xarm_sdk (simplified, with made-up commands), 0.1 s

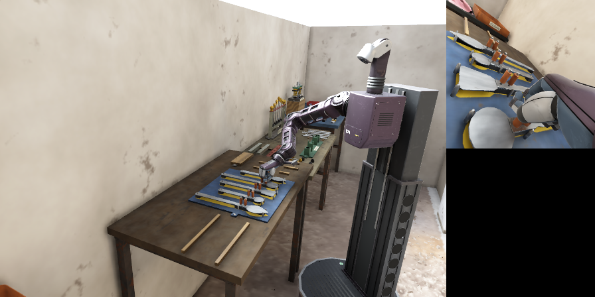R 462 -122 854, 29 19 -94, 93 18 32, 0, tips 29 55 86, 17 36 53, 4 34 52, -8 32 49, -19 32 46. Base. Camera 922 1104 1462, -19 -93 -32, -98 20 1
arm.set_servo_cartesian([462.5, -122.2, 853.5, 160.9, -6.8, 103.5])
arm.set_gripper_position(0)
arm.move_thumb(28.8, 54.5, 85.6)
arm.move_index(17.4, 35.6, 53.0)
arm.move_middle(4.4, 34.1, 52.4)
arm.move_ring(-8.1, 31.8, 49.0)
arm.move_little(-18.5, 31.6, 45.8)
base.move(0.0, 0.0, 0.0)

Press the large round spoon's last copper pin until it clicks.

arm.set_servo_cartesian([460.5, -122.3, 850.8, 162.0, -7.6, 103.3])
arm.move_thumb(28.9, 54.8, 85.6)
arm.move_index(17.5, 35.5, 53.0)
arm.move_middle(4.5, 32.9, 54.5)
arm.move_ring(-8.2, 31.2, 49.4)
arm.move_little(-18.2, 30.9, 46.2)
base.move(0.1, 0.0, 0.0)
